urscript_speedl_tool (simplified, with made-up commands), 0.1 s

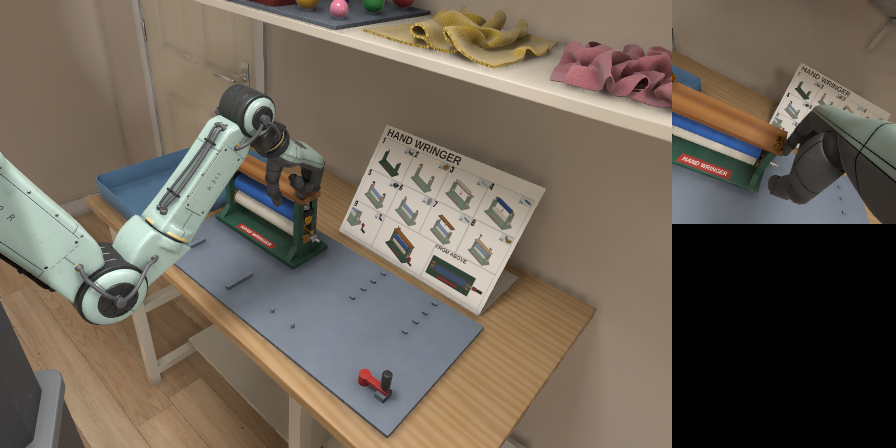R -66 502 841, -10 99 11, 76 0 65, 22, tips 19 27 149, 20 85 150, 8 52 89, -14 48 80. Base. Camera 713, 3 56 83, 100 -6 0

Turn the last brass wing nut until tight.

speedl(in_tool([0.054, -0.009, 0.006, 0.08, -0.08, -0.30]), a=5)
rq_move(211)
set_thumb([0.000, 0.000, 0.000])
set_index([0.000, 0.000, 0.000])
set_middle([0.000, 0.000, 0.000])
set_ring([0.000, 0.000, 0.000])
set_base([0.000, 0.000, 0.00])
